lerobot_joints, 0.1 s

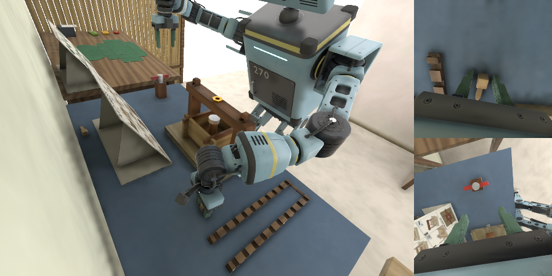R joints 135 74 -85 111 -78 108 -52, 424 -406 296, 0 0 -100, -100 0 0, 64. L joints 102 26 -86 53 81 -80 19, 645 261 14, -1 0 -100, -15 -99 1, 40. Torso joints 393. Base. Camera 869 482 567, -51 -57 -65, -80 59 11
{"right_j1.pos": 134.7, "right_j2.pos": 74.2, "right_j3.pos": -84.9, "right_j4.pos": 110.6, "right_j5.pos": -77.6, "right_j6.pos": 108.2, "right_j7.pos": -51.5, "right_grip.pos": 58, "left_j1.pos": 102.4, "left_j2.pos": 26.5, "left_j3.pos": -86.1, "left_j4.pos": 53.3, "left_j5.pos": 81.3, "left_j6.pos": -80.0, "left_j7.pos": 18.5, "left_grip.pos": 36, "t1.pos": 393.5, "forward.pos": 0.0, "left.pos": 0.0, "turn_left.pos": 0.0}

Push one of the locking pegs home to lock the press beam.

{"right_j1.pos": 134.7, "right_j2.pos": 74.2, "right_j3.pos": -84.9, "right_j4.pos": 110.6, "right_j5.pos": -77.6, "right_j6.pos": 108.2, "right_j7.pos": -51.6, "right_grip.pos": 58, "left_j1.pos": 102.5, "left_j2.pos": 26.5, "left_j3.pos": -86.1, "left_j4.pos": 53.3, "left_j5.pos": 81.3, "left_j6.pos": -80.0, "left_j7.pos": 18.5, "left_grip.pos": 1, "t1.pos": 393.5, "forward.pos": 0.1, "left.pos": 0.0, "turn_left.pos": 0.0}
